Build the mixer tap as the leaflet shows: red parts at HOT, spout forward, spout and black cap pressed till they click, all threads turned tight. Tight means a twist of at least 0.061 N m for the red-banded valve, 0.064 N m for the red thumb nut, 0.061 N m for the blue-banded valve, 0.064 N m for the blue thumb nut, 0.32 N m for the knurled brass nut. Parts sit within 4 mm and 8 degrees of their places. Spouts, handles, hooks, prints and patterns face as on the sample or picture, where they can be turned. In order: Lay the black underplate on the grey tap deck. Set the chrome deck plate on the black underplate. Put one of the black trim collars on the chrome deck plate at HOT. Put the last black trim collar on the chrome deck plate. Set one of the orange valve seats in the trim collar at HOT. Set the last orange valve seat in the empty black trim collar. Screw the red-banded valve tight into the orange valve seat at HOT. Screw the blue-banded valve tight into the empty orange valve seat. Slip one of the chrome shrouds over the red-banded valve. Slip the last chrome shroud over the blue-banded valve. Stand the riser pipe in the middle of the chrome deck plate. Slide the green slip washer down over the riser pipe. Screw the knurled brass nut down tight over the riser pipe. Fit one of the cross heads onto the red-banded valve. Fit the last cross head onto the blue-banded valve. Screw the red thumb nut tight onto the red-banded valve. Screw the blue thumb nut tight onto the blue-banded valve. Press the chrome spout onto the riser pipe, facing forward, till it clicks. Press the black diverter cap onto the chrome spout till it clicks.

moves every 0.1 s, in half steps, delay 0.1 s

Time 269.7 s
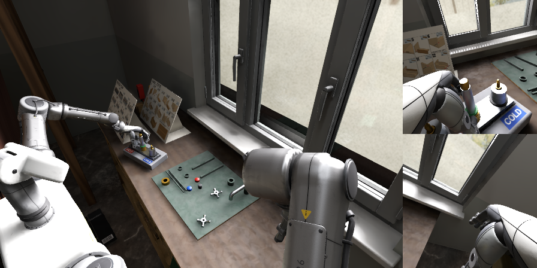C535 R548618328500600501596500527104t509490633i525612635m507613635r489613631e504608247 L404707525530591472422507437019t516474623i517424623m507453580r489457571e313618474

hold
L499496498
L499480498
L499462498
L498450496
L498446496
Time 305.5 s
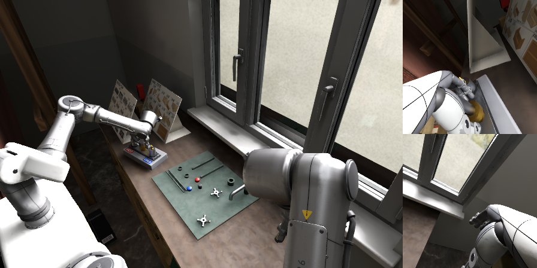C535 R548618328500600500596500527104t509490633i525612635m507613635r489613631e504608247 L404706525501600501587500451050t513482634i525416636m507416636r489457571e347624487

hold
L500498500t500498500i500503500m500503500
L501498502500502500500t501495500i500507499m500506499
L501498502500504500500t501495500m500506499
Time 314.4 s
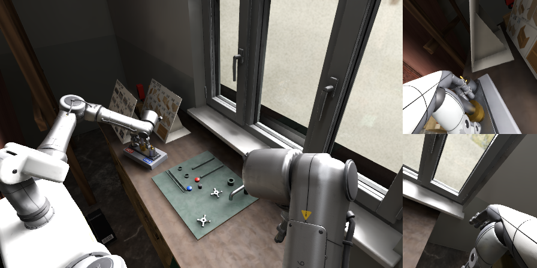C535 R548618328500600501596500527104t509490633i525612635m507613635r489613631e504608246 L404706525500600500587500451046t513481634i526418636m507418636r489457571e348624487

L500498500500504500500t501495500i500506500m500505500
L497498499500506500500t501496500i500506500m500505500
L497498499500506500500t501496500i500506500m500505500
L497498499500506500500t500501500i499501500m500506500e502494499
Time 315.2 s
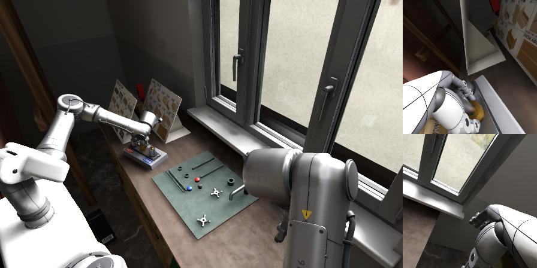C535 R548618328500600501596500527104t509490633i525612635m507613635r489613631e504608246 L404706525500600500572500430035t514476634i526425636m506424636r489456569e342623486

L497498499501602497500t500494499m500503499r500500497e418490478
L497500499501608497500t500493499r500500497
L497500499499608498500t500493499r500500497
L497498499500608500500t500493499r500499498
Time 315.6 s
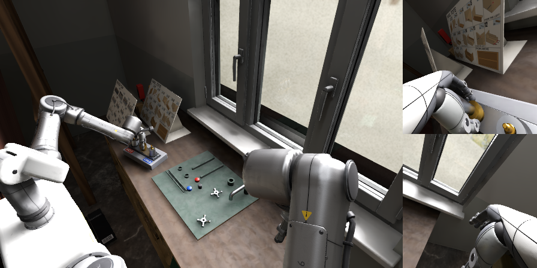C535 R548618328500600501596500527104t509490633i525612635m507613635r489613631e504608247 L405706525499600499501499400035t514477634i526426636m506425635r489456565e324621480

L497498499501608497500t500493499r500499498
L496500497498608496500e447486470
L496500500499592498500
L496498500501572497500t500494499r500499499
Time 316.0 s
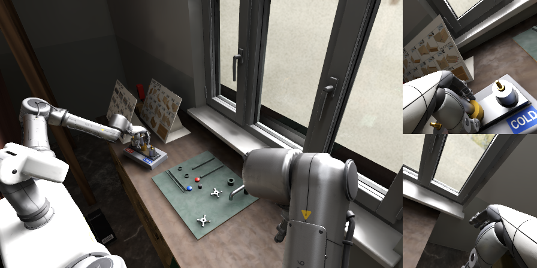C535 R548618328500600501596500527104t509490633i525612635m507613635r489613631e504608247 L404706525499600500426499432035t514476634i526425636m506424635r489455563e313619474

L496498500498560496500t500494499e505480497
L496500502499556498500t500494499
L496498502500554500500t500494499
L496498502500552500500t500494499e521502512
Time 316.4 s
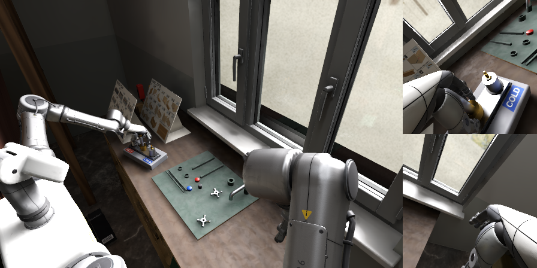C535 R548618328500600501596500527104t509490633i525612635m507613635r489613631e504608247 L404706525500600501407500464035t514476634i526424636m506424635r489454563e315615474

L498498501498552501500t499494499i499505499e516522514
L497498499498554501500t499494499
L497500499498570501500t499494499e529546526
L499498498498594501500t499495499
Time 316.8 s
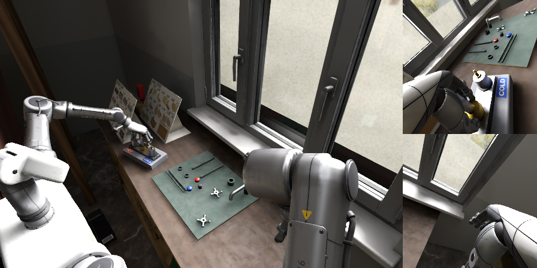C535 R548618328500600501596500527104t509490633i525612635m507613635r489613631e504608247 L404706525499600502400499508035t514475634i526424636m506424636r489454563e318621478

L499498498497606499500t499495499
L499498498496608500500t499495499i499506499
L499498498496610502500t499495499e607542536
L499498498498606501500t499495499
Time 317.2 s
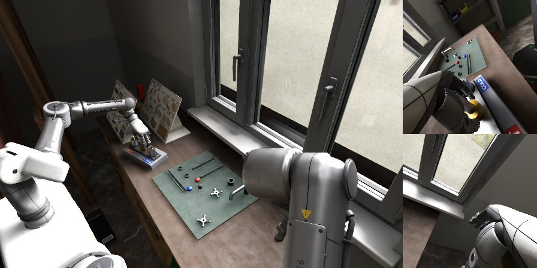C535 R548618328500600501596500527104t509490633i525612635m507613635r489613631e504608247 L404706525501600501445500584035t514475634i526424636m506424636r489454562e335631486

L499498498498572501500t499495499
Lt499495499
L497496499499506503500t499495499
Lt499495499
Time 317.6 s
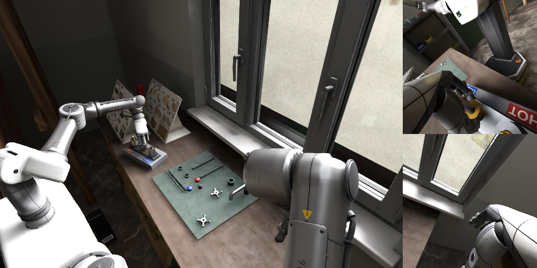C535 R548618328500600501596500527104t509490633i525612635m507613635r489613631e504608246 L404706525500600500465500594035t514476634i526424636m506424636r489454562e344634488

Lt498495499
L499498498500500500500t498493499i500506499m501504499
L499504498500512500500t499485496i499511497m500508497r500500501
L497510499500528500500t500475493i498516496m500513495
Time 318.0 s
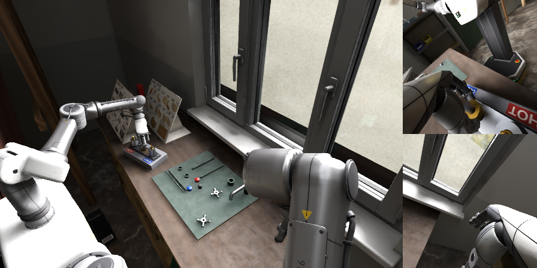C535 R547617328500600501596500527104t509490633i525612635m507613635r489613631e504608246 L404707525500600500472500596034t514475634i526425635m506425635r489454563e345635488

L497510499500536500500t501471491i498517495m500514495r500500499
L497508499500538500500t501472491r500499498e538508504
L497508499499538503500t501472492e542506504
L497508499499538503500t501472492i497515496r500499498
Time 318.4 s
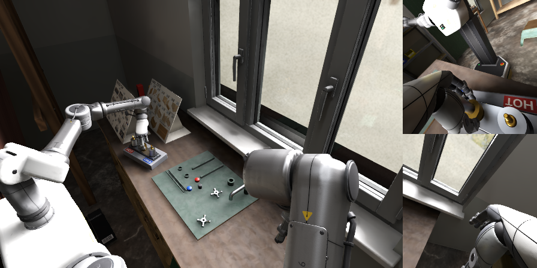C535 R548618328500600501596500527104t509490633i525612635m507613635r489613631e504608247 L404707525500600500500500600032t514475634i527426635m507426635r489453561e352636489

L497508499500538500500t501472491
L497508499500538500500t501471491
L497508499500538500500t501472491
L498508501501536502500t501472491
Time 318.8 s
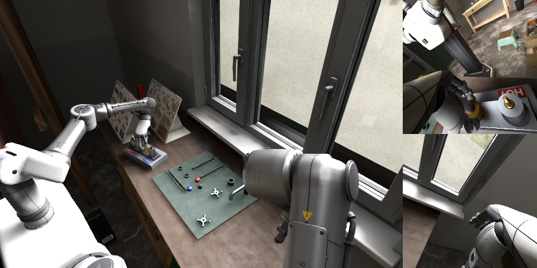C535 R548618328500600501596500527104t509490633i525612635m507613635r489613631e504608247 L404707525501600500524500597033t514475634i526426635m507426635r489453560e356637489

L498508501501538502500t501472491
L496508500500538500500t501472492e521502503
L496508500498538501500t500472492
L498508501501538502500t500472492
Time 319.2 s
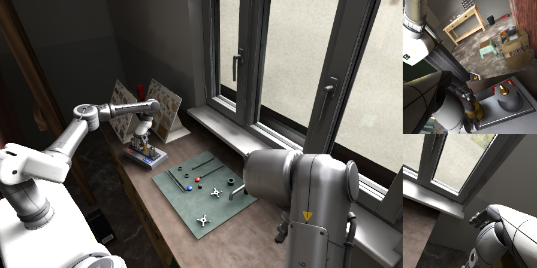C535 R548618328500600501596500527104t509490633i525612635m507613635r489613631e504608247 L404707525500600500554500584033t514474634i526426635m507425635r489453560e359637489

L498508501501526502500t500472492
Lt500472492
Lt500472492
Lt500472492
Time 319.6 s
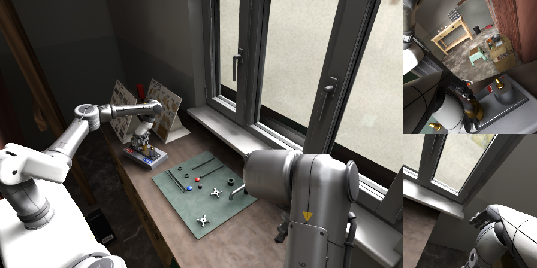C535 R548618328500600501596500527104t509490633i525612635m507613635r489613631e504608247 L404707525500600500560500580033t514474634i526425635m507425635r489453560e360637489

L498500501t500472492
Lt500472491
Lt500472491i497516495
Lt500473491
L497498499t500473491
Lt500473491
Lt500472491
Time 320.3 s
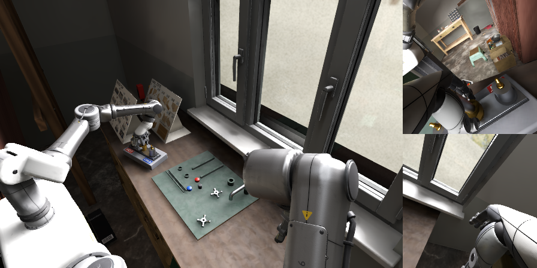C535 R548618328500600501596500527104t509490633i525612635m507613635r489613631e504608247 L404707525500600500560500580033t515474634i526425635m507425635r489453560e360637489

Lt500472492
Lt500472492
Lt500472491
Lt500472491
Lt500472491
Lt500472491
Lt499482495i499511497m500509497
Lt500496499i500503499m500502499
Lt500501500i500499500m500499500
hold
Li499499500m500499500
Lt500501500
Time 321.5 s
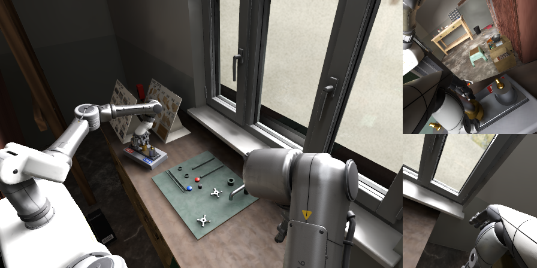C535 R548618328500600501596500527104t509490633i525612635m507613635r489613631e504608247 L404707525500600500560500580038t514477634i526423635m506423635r489453560e360637489

Lt499503500i500497500m500497500
Lt499507500i500493500m500493500r500502504
Lt499505500m500493500r500503507
Li500497500m500496500r500503507
Lm501500500r500501506
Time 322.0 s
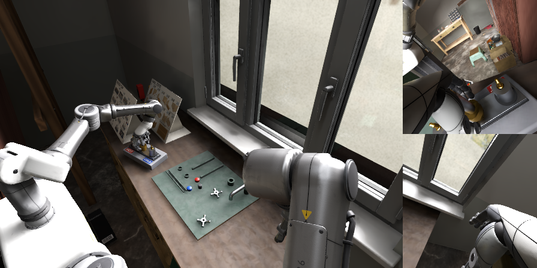C535 R548618328500600501596500527104t509490633i525612635m507613635r489613631e504608247 L404707525500600500560500580050t513482634i526416635m507416635r489457567e360637489

Lm500501500r500500504
Lr500500503
hold
Lt500499500r500500501
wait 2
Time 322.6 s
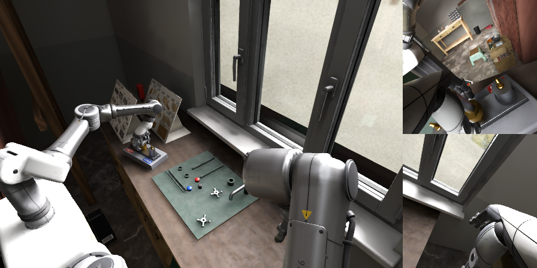C535 R548618328500600501596500527104t509490633i525612635m507613635r489613631e504608246 L404707525500600500560500580049t513482634i526417635m507416635r489456571e360637489

L497496499500486500500
L497496499499468498500
L497496499499450498500
L497498499500432500500
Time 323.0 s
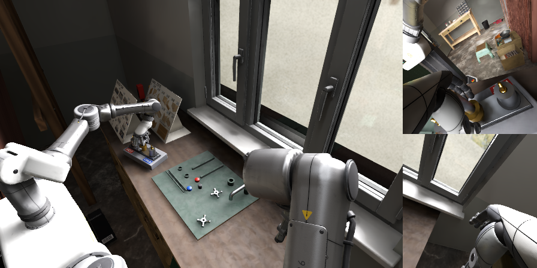C535 R548618328500600501596500527104t509490633i525612635m507613635r489613631e504608246 L404706525500600500535500594049t513482634i526417635m507416635r489456571e358637489

L496500497500414500500e466496499
L497498499501400497500
L497496499501392497500
L496496497499392498500e412474486
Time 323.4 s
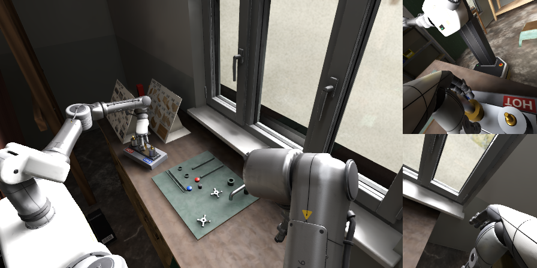C535 R548618328500600501596500527104t509490633i525612635m507613635r489613631e504608247 L404706525499600501470499595049t513482634i526417635m507417635r489456571e345635488

L496498497499392498500
L499498498501392497500
L499498498501392497500
L497496499501394497500e422458465
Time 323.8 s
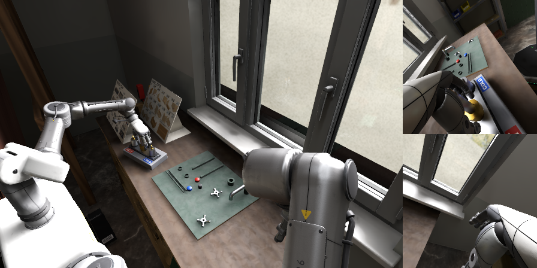C535 R547618328500600501596500527104t509490633i525612635m507613635r489613631e504608247 L404706525498600500410499544049t513482634i526417635m507417635r489456571e325628482

L498498496501408497500
L498498496503424496500e460462473
L499498498504434498500
L503496496501458497500
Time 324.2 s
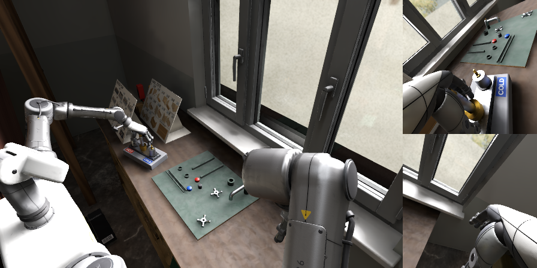C535 R548618328500600501596500527104t509490633i525612635m507613635r489613631e504608247 L404706525499600499402499480049t513482634i526417635m507417635r489456571e315620476

L502498495501484497500
hold
hold
L498498496502502499500i499501500m500501500
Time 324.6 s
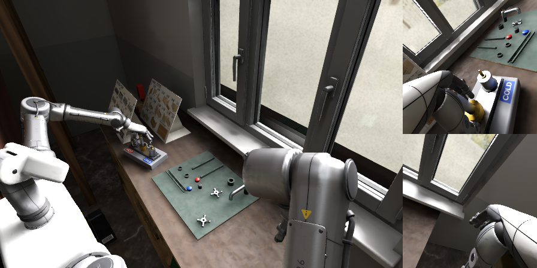C535 R548618328500600501596500527104t509490633i525612635m507613635r489613631e504608247 L404706525500600500403500476049t513482634i526417635m507417635r489456571e314619475

L497498495502504499500t501496500i499505500m500504500
L497498495500504500500i500505500m500505500
L496498497500504500500t501496500i500505500m500505500
L499498498500506500500t501496500i500505500m500505500
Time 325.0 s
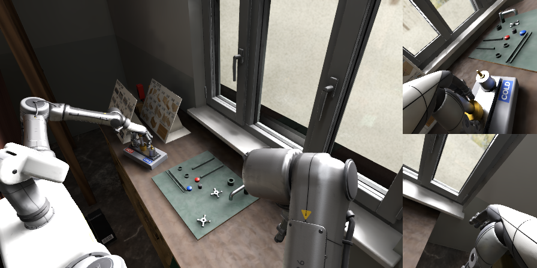C535 R548618328500600501596500527104t509490633i525612635m507613635r489613631e504608247 L404706525500600500402500479039t514478634i526422636m507422635r489456571e314619475

L499498498500510500500i500505500m500505500
L497498499500518500500t501497500i500500499m500499500
L497500499500528500500i500502499m500501499
L497500499500550500500t500495499i499504499m500503499r500500497
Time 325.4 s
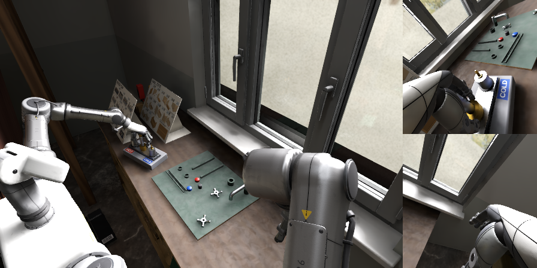C535 R548618328500600501596500527104t509490633i525612635m507613635r489613631e504608247 L404706525500600500400500492037t514476634i526422635m506422635r489456571e315620476

L499498498500574500500t500496499m500504499
L499498498498584501500t500497499i499506499m500504499r500500497
L499498498498586501500t500496499r500500497e573532535
L499498498500586500500t500495499i500503499r500500497
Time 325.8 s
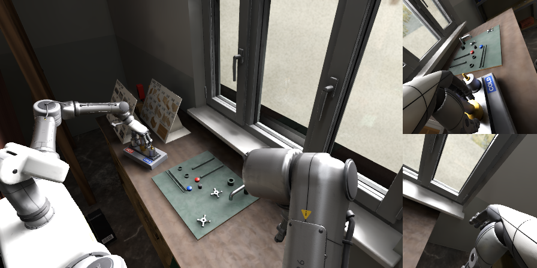C535 R548618328500600501596500527104t509490633i525612635m507613635r489613631e504608247 L404706525501600500417500556036t514476634i525424635m506424635r489456567e326627482

L497496499500584500500t500495500i500503500r500500497
L497498499499584503500t500495500r500499497
L497498499501580502500e584522521
L500498500501550502500t500495499
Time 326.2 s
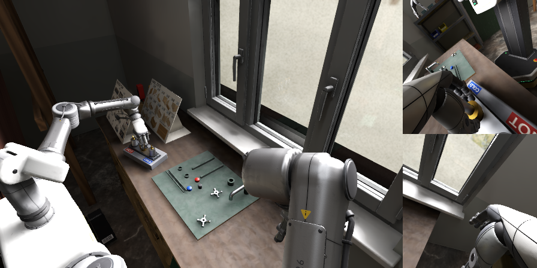C535 R547618328500600501596500527104t509490633i525612635m507613635r489613631e504608247 L404706525502600500458501591036t514477634i525425635m506424635r489455563e341633487

L500498500502518504500t500494499m501502500r500499499
Lt500494499
Lt500494499
L499500498500502500500t500492498i500504499m500503499
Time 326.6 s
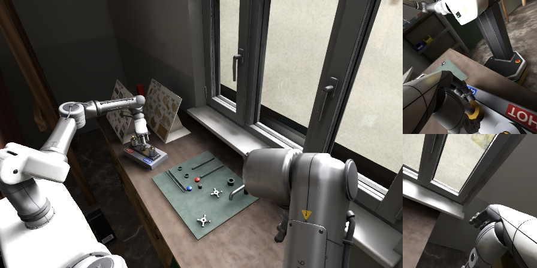C535 R547617328500600501596500527104t509490633i525612635m507613635r489613631e504608246 L404706525500600500465500594036t514476634i525425636m507424635r489455563e344633487

L499506498500516500500t501482496i499508498m500508497r500500501
L499510498500530500500t502472492i499513497m499513496r499500500
L499510498501538502500t502471491i498513496r500499499
L499508498501538502500t502470491i498514496m500513496r500499498
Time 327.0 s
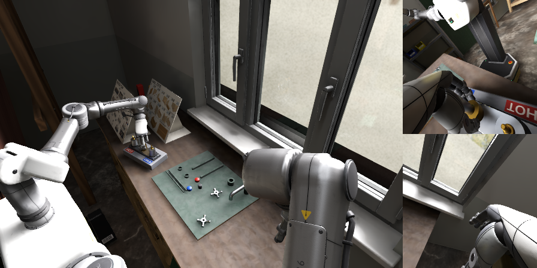C535 R548618328500600501596500527104t509490633i525612635m507613635r489613631e504608247 L404707525500600500487500599033t514475634i525427635m506426634r489454562e349635488

L499508498501538502500t502470491
L499508498500540500500t502471491r500500499
L499508498500540500500t502471491r500500499
L499508498501538502500t502470491e533506504
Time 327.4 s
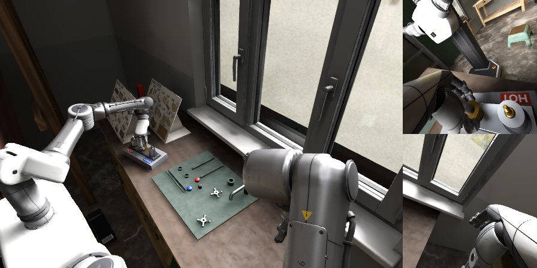C535 R548618328500600501596500527104t509490633i525612635m507613635r489613631e504608247 L404707525501600500511500599033t514475634i525427635m506425634r489454561e354636489

L499508498501538502500t502471491e532500502
L499508498500540500500t502471491e528504502
L499508498500540500500t502470491
L497506499501540502500t502470491
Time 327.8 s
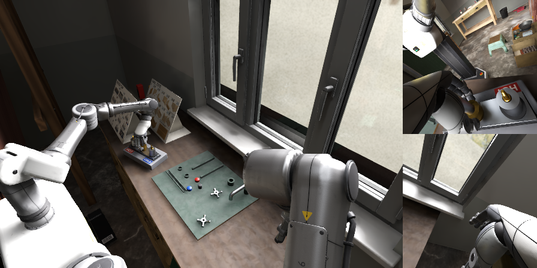C535 R548618328500600501596500527104t509490633i525612635m507613635r489613631e504608247 L404707525501600500541500591033t514475634i525426635m506426634r489454560e358636489

L497506499501542502500t502470491m500512497
L497506499500538500500t502470491
L496506497500526500500t502470491
Lt502470491
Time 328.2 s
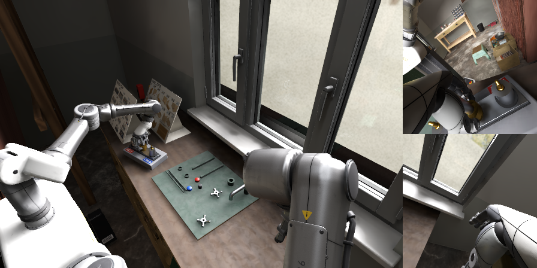C535 R548618328500600501596500527104t509490633i525612635m507613635r489613631e504608247 L404707525500600500558500581033t514475634i525426635m506425635r489454560e359636489

Lt501470491
Lt501470491
L499498498500500500500t501470491
Lt501470491i499513497
Lt501470491
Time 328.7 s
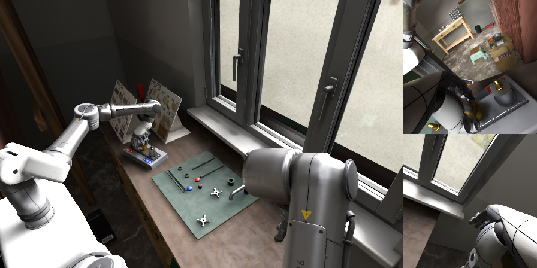C535 R548618328500600501596500527104t509490633i525612635m507613635r489613631e504608247 L404707525500600500558500582033t514475634i525426635m506425635r489454560e359636489

Lt501471490
L499498498500500500500t501471490i499514496
Lt501471490m501514495
Lt501471491
Lt500471491
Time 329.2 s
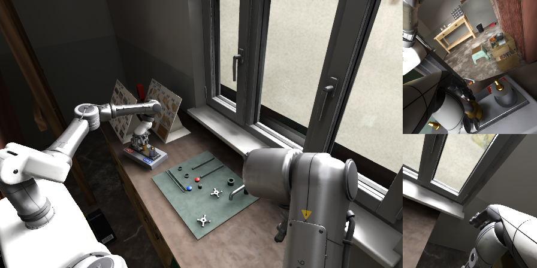C535 R548618328500600501596500527104t509490633i525612635m507613635r489613631e504608247 L404707525500600500557500582033t514475634i526426635m506425635r489454560e360636489

Lt500472491m500513495
Lt500486497i499506499m500506498
Lt500500499i500499500m500500501
Lt500501500m500499500
hold
Lt500499500i500499500m500499499
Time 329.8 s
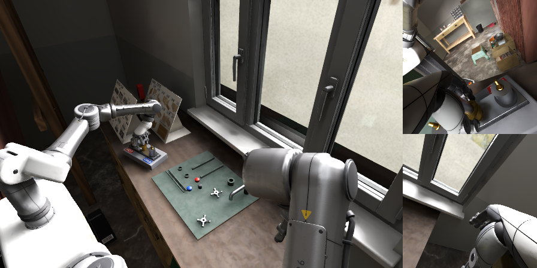C535 R548618328500600501596500527104t509490633i525612635m507613635r489613631e504608247 L404707525500600500557500582037t514477634i526424635m506423636r489454560e360636489

Lt500501500i500499500m500499500
Lt499504500i500495500m500495500r500501501
Lt499506500i500493500m500494500r500502505
Lt499504500r500503507
Lm501498500r500502507
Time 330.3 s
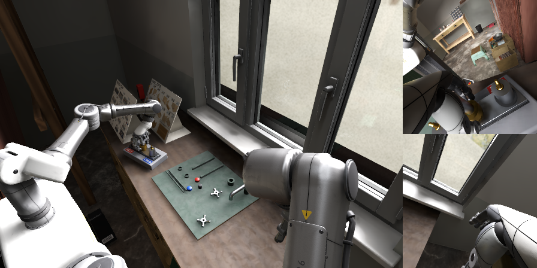C535 R548618328500600501596500527104t509490633i525612635m507613635r489613631e504608247 L404707525500600500558500582048t513482634i526418635m506417636r489455564e360636489

Lr500501506
Lt500499500
hold
hold
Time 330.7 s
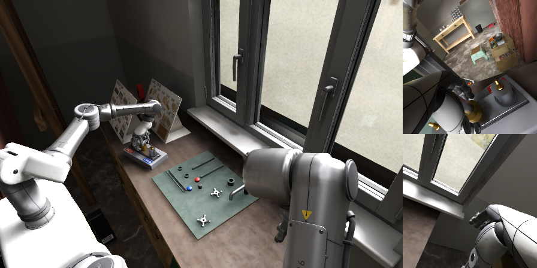C535 R548618328500600501596500527104t509490633i525612635m507613635r489613631e504608247 L404707525500600500558500582049t513482634i526417635m507416636r489457571e360636489

hold
L498496496500490500500
L500494496500476500500
L501494497500460500500
L499496498500446500500
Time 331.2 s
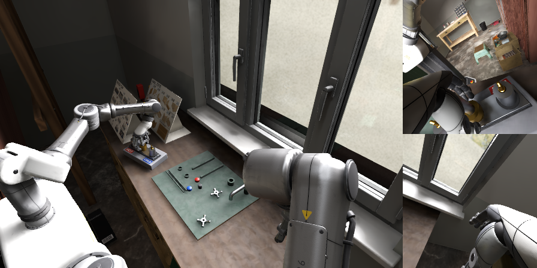C535 R548618328500600501596500527104t509490633i525612635m507613635r489613631e504608247 L404706525500600500543500590049t513482634i526417635m507416636r489457571e359636489

L497498499500428500500
L497500499500414500500e461494497
L496500497499408498500
L499498498501408497500
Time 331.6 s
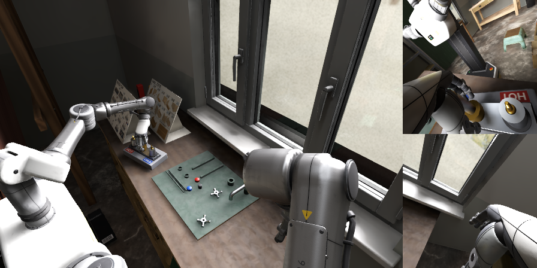C535 R548618328500600501596500527104t509490633i525612635m507613635r489613631e504609247 L404706525499600500492500600049t513482634i526417635m507416636r489457571e349635488

L497496499501408497500e422478487
L496496497499414498500
L498496496499446498500
L498500496499480498500
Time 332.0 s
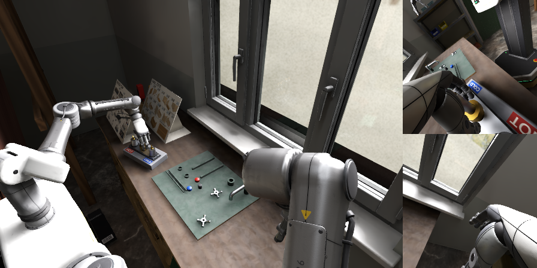C535 R547617328500600501596500527104t509490633i525612635m507613635r489613631e504608247 L404706525499600500434499575049t513482634i526416635m507416636r489457571e335631485

L499500498
hold
Lt500499500i500502500m500502500
L497504499502502499500t501496501i500505500m500505500
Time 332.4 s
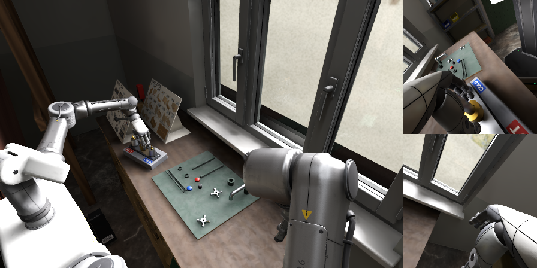C535 R548618328500600501596500527104t509490633i525612635m507613635r489613631e504608247 L404706525500600500431500573049t513482634i526417635m507416636r489457571e334631485

L496510502i500505500m500505500
L498508501500502500500t501496500i500505500m500505500
L499502498500504500500t501495500i500505500m500505500
L499500498500506500500t501495500i500501500m500500499
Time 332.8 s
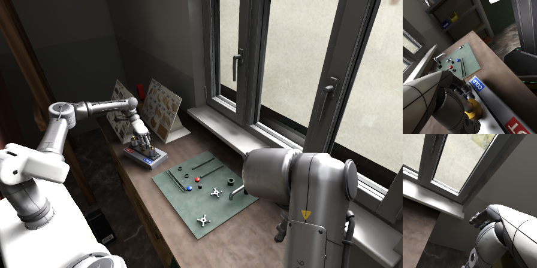C535 R548618328500600501596500527104t509490633i525612635m507613635r489613631e504608247 L404708525500600500433500574037t514476634i526423636m507423636r489457571e335632485

L497500499500508500500t501496500m500499500
L497500499500520500500t501490498i499506499m500506498r500500499
L499498498500530500500t502480494i498512497m499513496r500500497
L499498498500536500500t502472491i498517496m499518495e540510509
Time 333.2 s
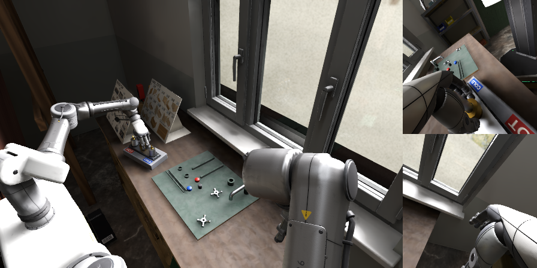C535 R547617328500600501596500527104t509490633i525612635m507613635r489613631e504608247 L404708525500600500441500581035t515474634i526423636m507422635r489457570e338633486

L499498498500536500500t502472491m500516495r500500497
L499498498500538500500t502473491r500500497
L500498500500536500500t502473491r500500497
L502498499500528500500t502473491r500499497
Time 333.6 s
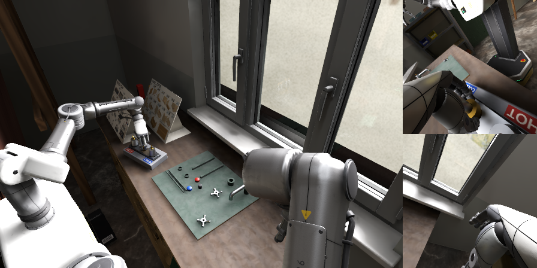C535 R547617328500600501596500527104t509490633i525612635m507613635r489613631e504608247 L403708525500600500464501593033t515473634i526425635m506423635r489457566e345635488

L504498498502520499500t502473491i498513496r500499497
L502498499501516502500t502473491r500499497
L499498498501514502500t501473491r500499497
L499498498500514500500t501473491r500499498
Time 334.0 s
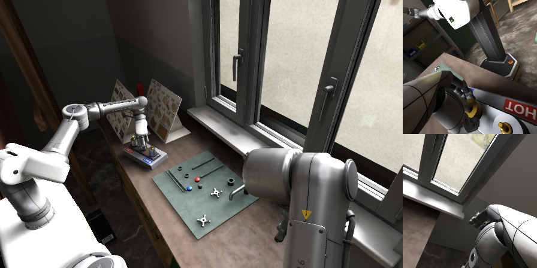C535 R548618328500600501596500527104t509490633i525612635m507613635r489613631e504608247 L404708525500600500478500598032t515473634i526425635m506424635r489455562e348636488

L499498498500516500500t501473491r500499499e523498502
L499498498500524500500t501473491r500498499
L499498498500532500500t501473491i498515496
L496498497500528500500t501473492m501514495
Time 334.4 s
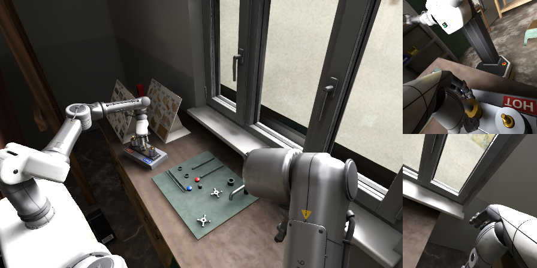C535 R548618328500600501596500527104t509490633i525612635m507613635r489613631e504608247 L404708525500600500494500600032t515473634i526424635m506425635r489453560e352636489

L495498498500520500500t501473491m501513495
L497498499500496500500t501472491
Lt501472491
L495498498t500472491
